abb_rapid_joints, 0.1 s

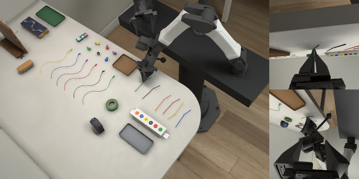R joints 32 -58 153 31 72 -17, 218 -152 181, 48 67 -56, -84 55 -6, 75. L joints 61 38 107 8 134 54, 359 -48 13, 76 5 -65, -6 100 0, 2. Camera 839 561 1190, -29 -44 -85, -69 71 -13
T_ROB_R: MoveAbsJ [32.3,-58.4,153.4,31.4,71.9,-17.2], vmax, fine, tool0;
T_ROB_R: g_MoveTo 75.0;
T_ROB_L: MoveAbsJ [60.8,37.9,106.9,8.3,133.5,53.7], vmax, fine, tool0;
T_ROB_L: g_MoveTo 1.8;

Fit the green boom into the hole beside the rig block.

T_ROB_L: MoveAbsJ [60.8,37.4,107.0,9.5,133.3,53.7], vmax, fine, tool0;
T_ROB_L: g_MoveTo 0.0;
